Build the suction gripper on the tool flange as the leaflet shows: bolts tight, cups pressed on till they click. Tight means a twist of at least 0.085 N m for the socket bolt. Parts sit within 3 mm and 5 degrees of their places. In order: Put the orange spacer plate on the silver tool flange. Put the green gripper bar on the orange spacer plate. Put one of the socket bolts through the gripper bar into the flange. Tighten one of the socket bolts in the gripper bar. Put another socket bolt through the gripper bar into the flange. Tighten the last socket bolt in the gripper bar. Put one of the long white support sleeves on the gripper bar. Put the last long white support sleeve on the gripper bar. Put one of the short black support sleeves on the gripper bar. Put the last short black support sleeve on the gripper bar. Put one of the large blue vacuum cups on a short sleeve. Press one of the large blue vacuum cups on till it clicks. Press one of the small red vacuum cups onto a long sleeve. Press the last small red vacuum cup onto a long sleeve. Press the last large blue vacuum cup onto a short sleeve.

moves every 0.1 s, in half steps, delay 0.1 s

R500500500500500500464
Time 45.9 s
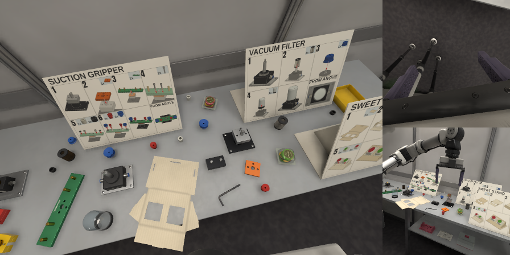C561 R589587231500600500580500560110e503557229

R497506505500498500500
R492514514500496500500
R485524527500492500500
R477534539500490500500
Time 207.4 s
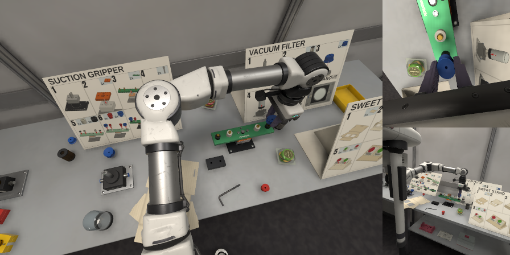C561 R569636328500600500478500598027e481577305

R500502500500500500509
R500500500500500500509
R500500500500500500509
R500500500500502500509
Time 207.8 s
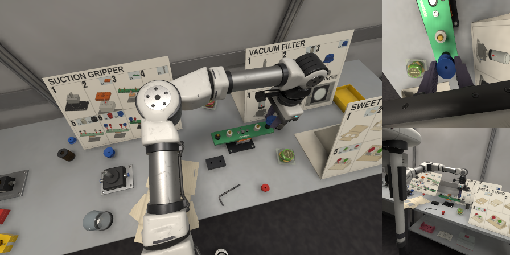C561 R569636328499600500478500598030e481577305

R500500500500500500509
R500500500500500500509
R500500500500500500509
R500500500500500500509
R500500500500500500509
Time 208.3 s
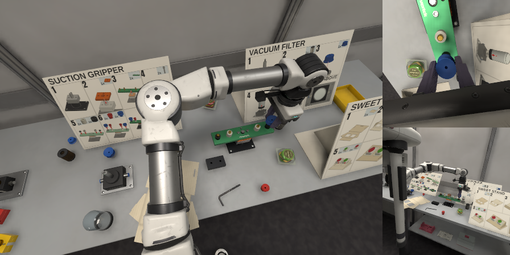C561 R569636328499600500479500598032e481577305

R500500500500500500509
R500500500500500500509
R500500500500500500509
R500500500500500500509
R500500500500500500509
R500500500500500500509
R500500500500500500509
R500500500500500500509
R500498500500500500509
R500498500500500500509
R500500500500500500509
R500500500500500500509
R500502500
R500504500500500500509
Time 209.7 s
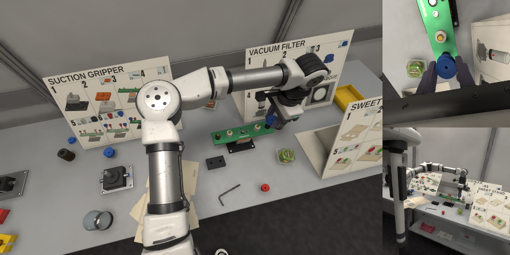C561 R569636328499600500479500598033e481577305

R500506500
R500506500500500500509
R500506500
R500508500500500500509
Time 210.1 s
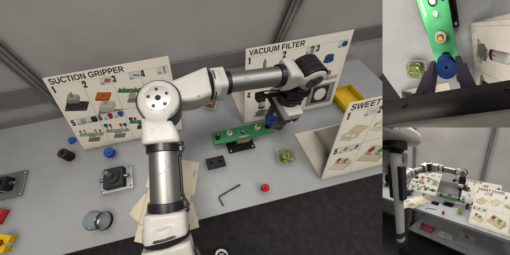C561 R569637328499600500479500598033e481577305

hold
R500508500498500500509
hold
R500506498500500500509
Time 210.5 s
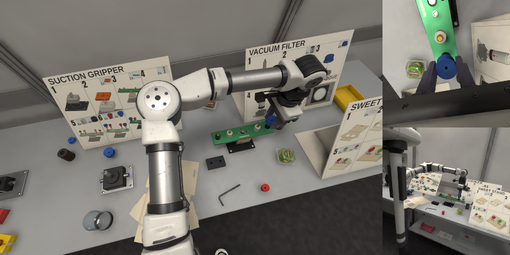C561 R569637328499600500479500598034e481577305

hold
R500504500500500500509
R500502500498500500510
hold
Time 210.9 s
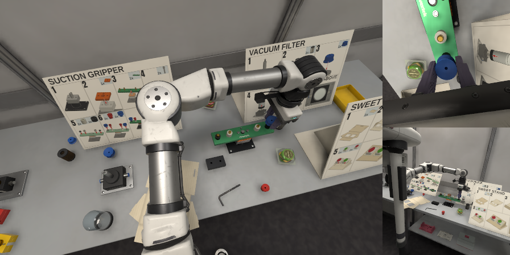C561 R569637328499600500479500598034e481578305

R500502500
R500504500
R500506500
R500502500500500500497
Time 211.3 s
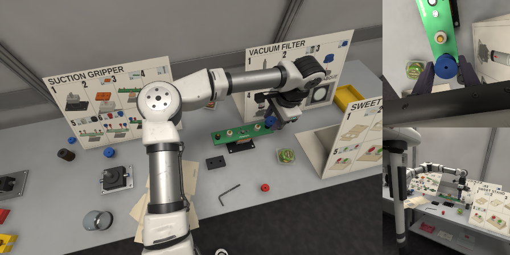C561 R569638328499600499479500598044e481578305

R500500500500500500496
hold
hold
R500500500500500500497
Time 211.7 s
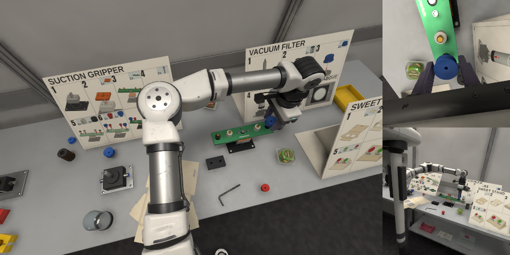C561 R569638328499600499479500598040e481578305

hold
hold
R500500500500500500490
R500500500500500500490
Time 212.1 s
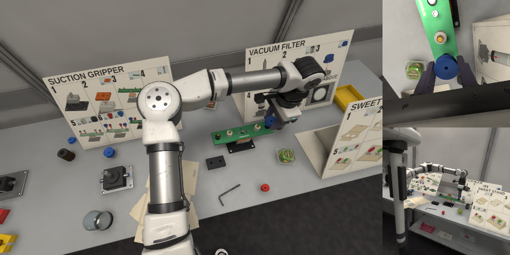C561 R569638328499600499479500598038e481578305

R500500500500500500490
hold
R500502500
R500508500
R500512500
R500518500
R500522500500500500500
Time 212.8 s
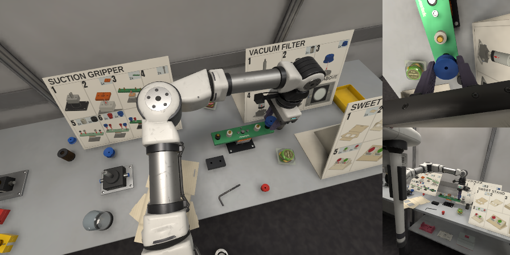C561 R569639328499600500479500598037e481578305

R500526500
R498528500
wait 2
R498516500
R498506500
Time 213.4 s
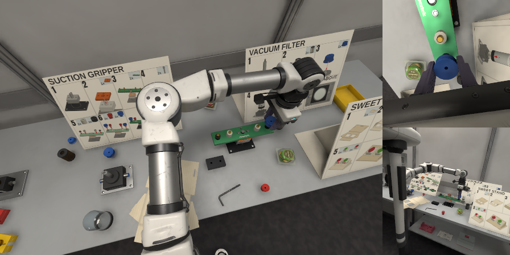C561 R569639328500600500479500598037e481579305

R498500500
R500496500
R500494500
hold
hold
R498494500500500500514
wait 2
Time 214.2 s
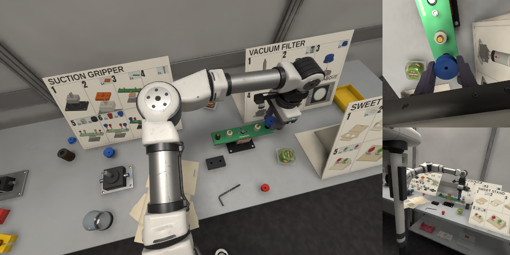C561 R569639328500600500479500598037e481578305

hold
hold
hold
R502496500
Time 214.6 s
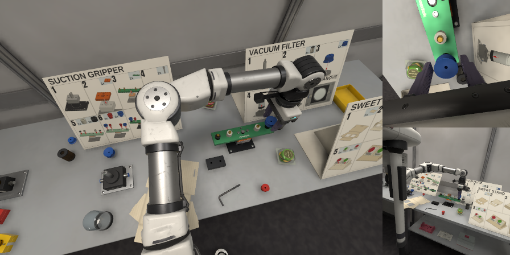C561 R568638328500600500479500598051e481578305

R500482500
R500464498
R499452496
R499454486500500500493
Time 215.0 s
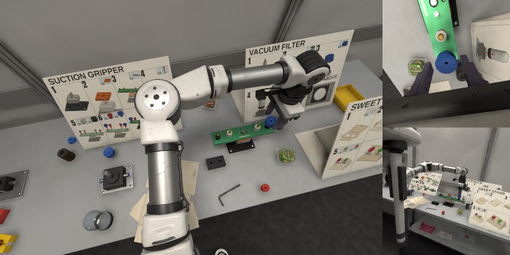C561 R568633328500600500479500598051e481576304

R496464470
R493482454
R492498445
R491512430
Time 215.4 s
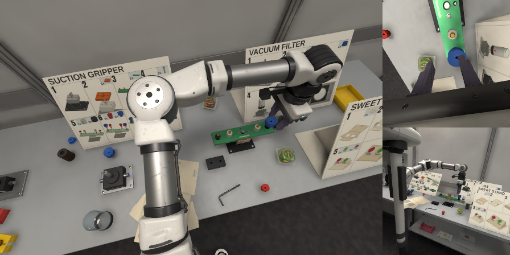C561 R567627321500600500479500598044e479572303

R490520416
R488524403
R486526397
R484528395
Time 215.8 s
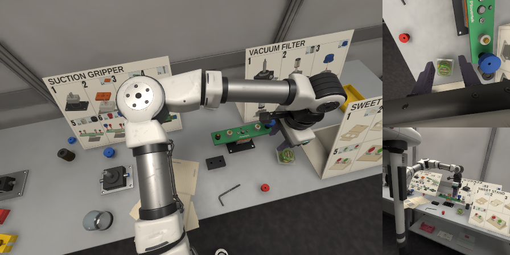C561 R565631303500600500479500598044e475571302

R486528397
R486534407e502506502
R489546419e509516506
R492558438
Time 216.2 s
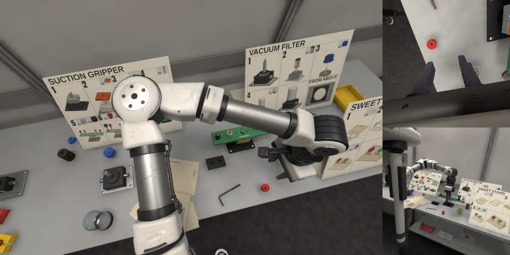C561 R562639281500600500479500598044e474571302

R495562460
R498556480
R499544492
R500526498
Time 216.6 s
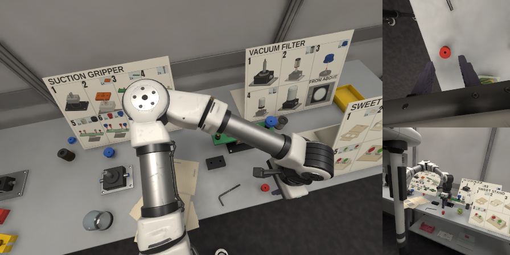C561 R561649276500600500479500598044e476574303

R500510500
R500502500
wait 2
R498512500
R498526500
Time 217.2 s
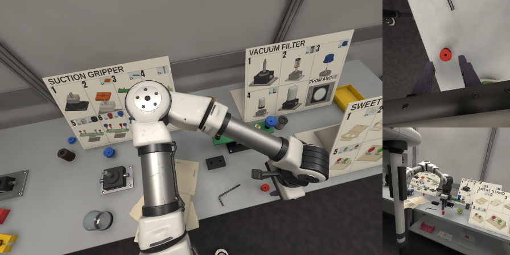C561 R561652276500600500479500598044e476576304

R498542498
R500548498
R500544498
R500532498502500500500
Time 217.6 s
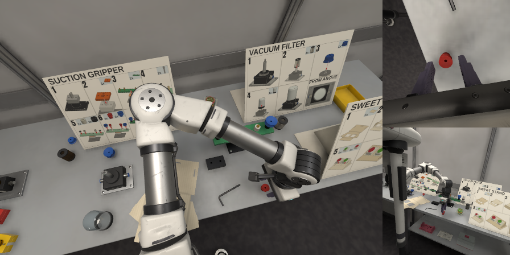C561 R560660275500600499479501598044e478580305

R498516500
hold
R500500500
R500500500500500500460
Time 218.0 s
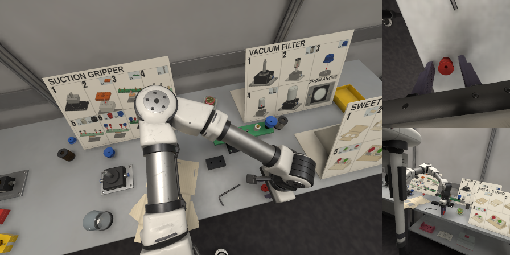C561 R560663276500600500479500598044e478581305

R500500500500500500460
R500500500500500500460
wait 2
R500500500500500500470
hold
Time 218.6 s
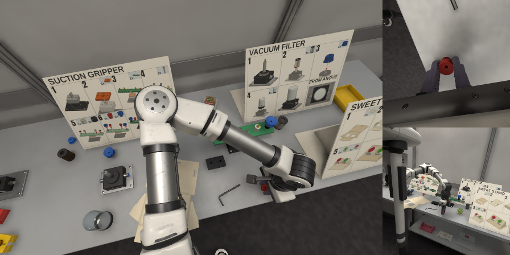C561 R560663275500600500479500598022e478581305

hold
R500498500
R500488500
R500472502
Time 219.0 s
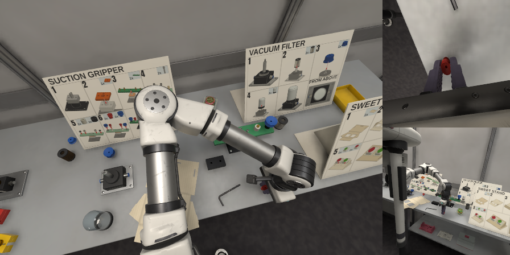C561 R560663275500600500479500598016e478581305

R499454506
R499442515
R498438535
R498442555
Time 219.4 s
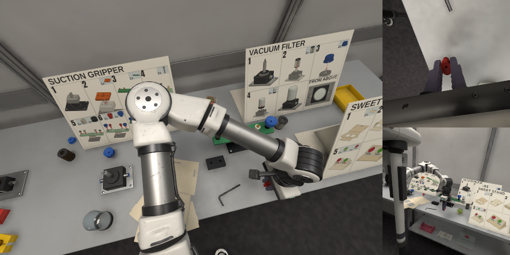C561 R560653277500600500479500598016e476577304

R496446576
R494448587
R494446595
R496444596
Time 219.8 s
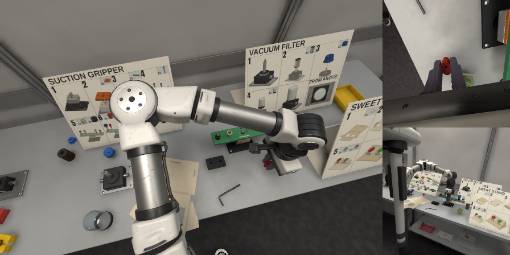C561 R559642293500600500479500598016e470573301

R496446596500502502500
R495448593
R495454580500500500500
R497462568
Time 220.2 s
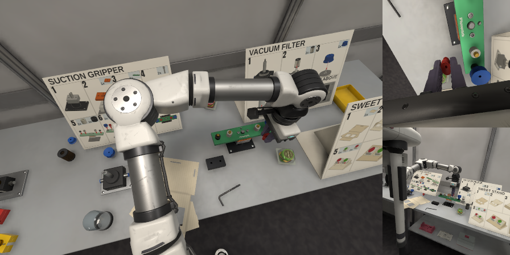C561 R559631313499600500479500598016e469571300

R496474556
R497488547
R497510535
R499530525
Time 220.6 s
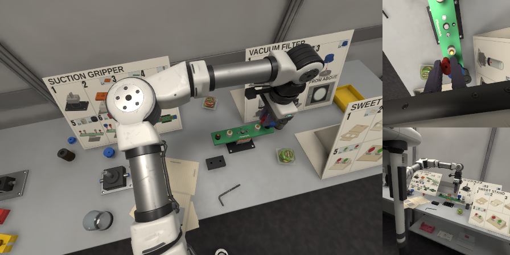C561 R558627324499600500479500598016e471571301

R500538512
R501532504
R500518498
hold
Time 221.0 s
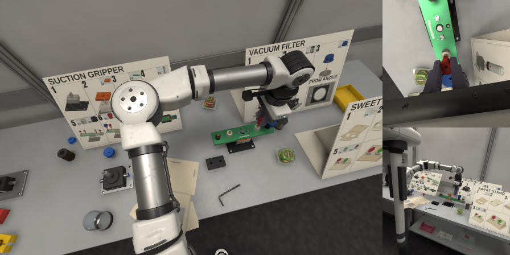C561 R558633326499600500479500598018e471574302

hold
hold
hold
hold
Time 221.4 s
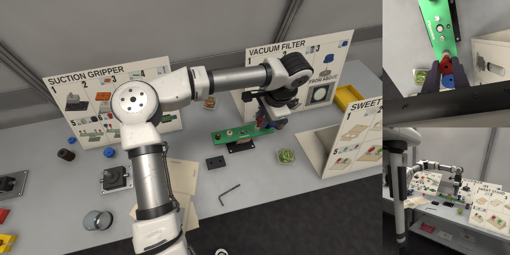C561 R558633326500600500479500598023e471574302

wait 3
R500508500
R500516500
R500518500
R500514500
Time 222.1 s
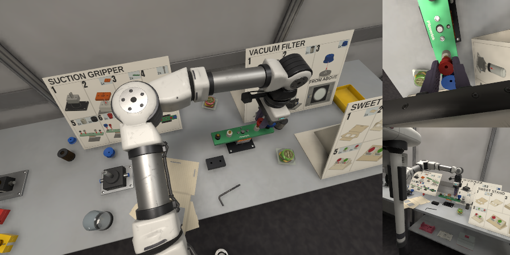C561 R558635326500600500479500598024e471575302

R500514500
R500516500
R500518500
R500516500
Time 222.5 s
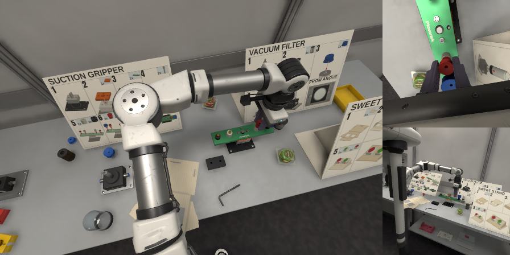C561 R558638326499600500479500598024e471576302

R500522500
R500524500
R500524502
hold
hold
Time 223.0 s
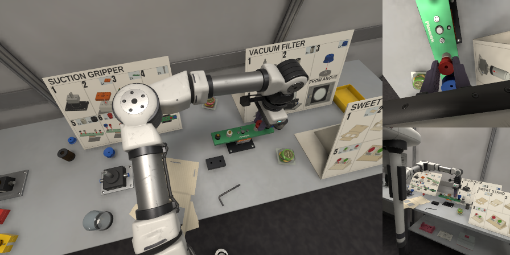C561 R558638326500600500479500598024e471576302

R500514500
R500506500
R500500500
R500494500
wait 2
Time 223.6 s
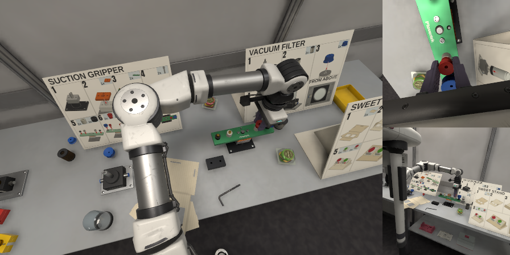C561 R558638326500600500479500598024e470576302

R500492500500500500513
hold
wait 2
R500498500
hold
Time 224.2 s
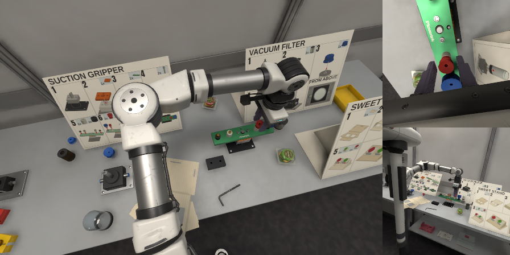C561 R558637326500600500479500598037e470575302

R500496500
R500482500
R498466500
R496454499
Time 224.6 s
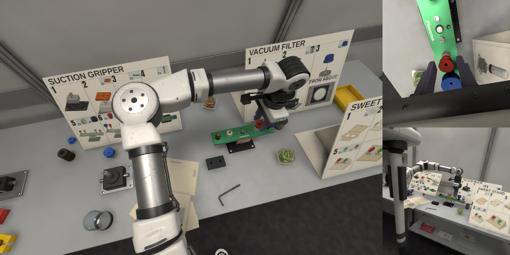C561 R558635326500600500479500598037e471575302

R484454499500500500507
R467464498
R449482498
R438498495
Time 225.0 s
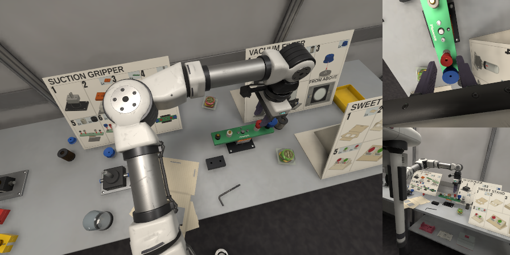C561 R555627326500600500479500598037e468571300

R426510494
R411516492
R398518491e413518460
R392520490
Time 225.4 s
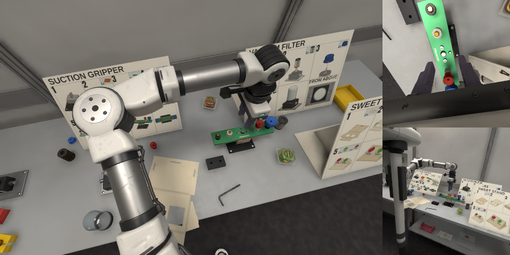C561 R540628325500600500479500598044e454571295

R390520490
R391520492
R391520492
R390520490
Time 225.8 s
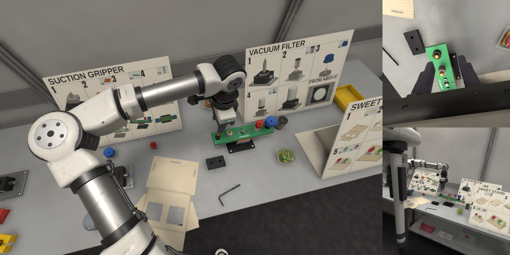C561 R517632323500600500479500598044e436575284

R390520490
R390520490
R389520493
R388520491
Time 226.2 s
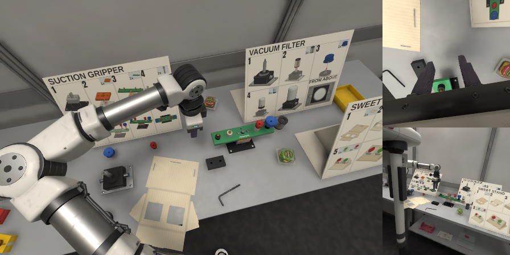C561 R495636321500600500479500598044e421579269

R392520490
R397518491
R405518494
R417520493
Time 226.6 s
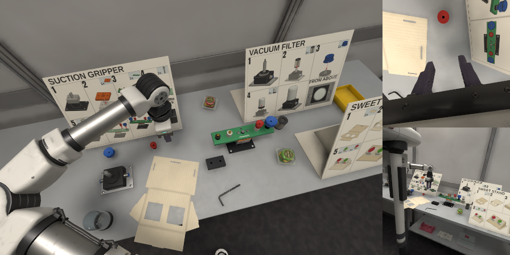C561 R472640320500600500479500598044e411583253

R438528494
R456540496
R473544499
R486538501
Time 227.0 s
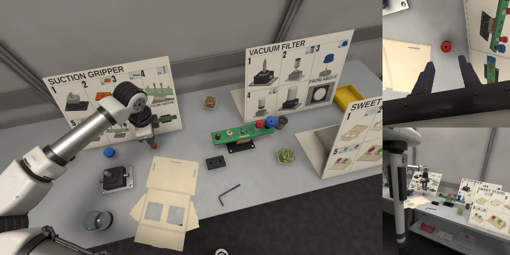C561 R459646319500600500479500598044e407587244

R496526501
hold
hold
hold
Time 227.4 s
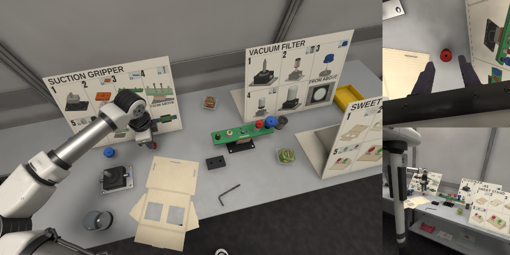C561 R457652319500600500479500598044e407590244

hold
R500512500
R500526500
R502542498
R502550498
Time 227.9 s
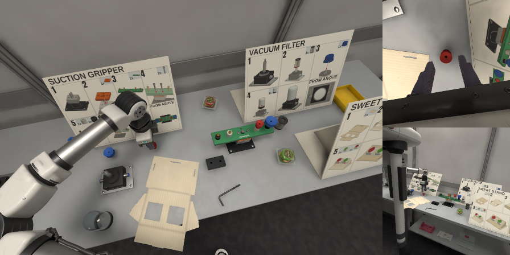C561 R457654319499600500479500598044e406591244

R502546500
R500532500e501524504
R500516500
hold
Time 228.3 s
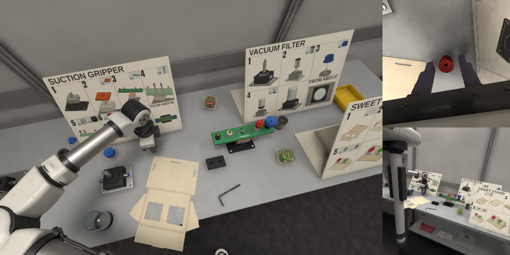C561 R457663319499600500479500598044e406595244

R500500500
R500500500500500500460
R500500500500500500460
R500500500500500500460
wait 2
